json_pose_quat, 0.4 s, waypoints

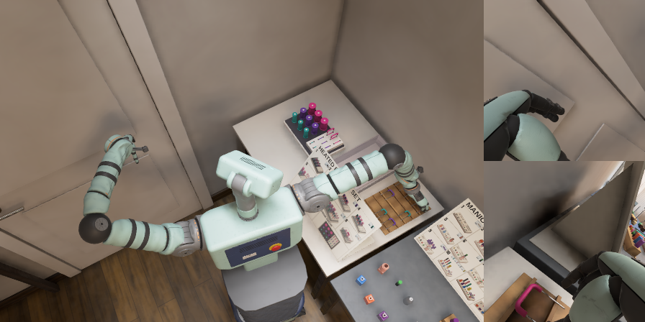R -38 -742 48, 1 -21 -98, -99 -15 2, 33, tips 13 8 105, 12 71 105, 5 37 62. L 441 330 414, 0 0 -100, -100 0 0, 81, tips 13 10 103, 18 -89 104, 3 -90 105. Base. Camera -431 72 1617, 49 -9 -87, -32 -95 -8
{"right": {"position": [-0.038, -0.742, 0.048], "rotation": [0.076, 0.754, -0.648, 0.072], "gripper": 0.033, "thumb": [0.013, 0.008, 0.105], "index": [0.012, 0.071, 0.105], "middle": [0.005, 0.037, 0.062]}, "left": {"position": [0.441, 0.330, 0.414], "rotation": [0.002, -0.707, 0.707, 0.001], "gripper": 0.081, "thumb": [0.013, 0.010, 0.103], "index": [0.018, -0.089, 0.104], "middle": [0.003, -0.090, 0.105]}, "base": [0.000, 0.000, 0.000]}

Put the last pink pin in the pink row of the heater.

{"right": {"position": [-0.036, -0.764, 0.022], "index": [0.013, 0.071, 0.105]}, "left": {"position": [0.440, 0.330, 0.414], "rotation": [0.001, -0.707, 0.707, 0.001]}}
